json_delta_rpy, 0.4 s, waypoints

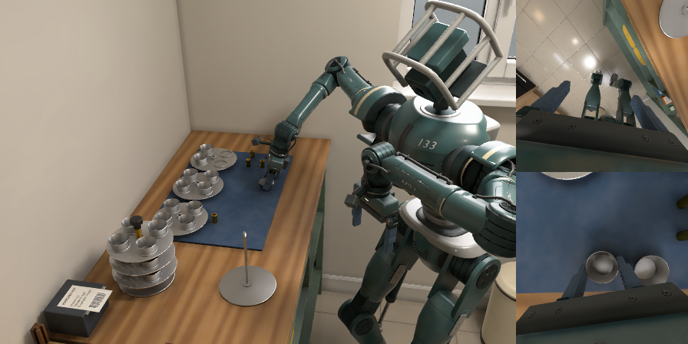R 289 -495 36, 28 -18 -94, -51 -86 1, 52. L 329 126 235, 0 0 -100, 0 -100 0, 110. Base. Camera 1014 917 1021, -38 -77 -51, -89 46 -4

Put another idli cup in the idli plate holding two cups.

{"right": {"position": {"x": 0.6, "y": -1.4, "z": 16.8}, "grip": 0.39}}
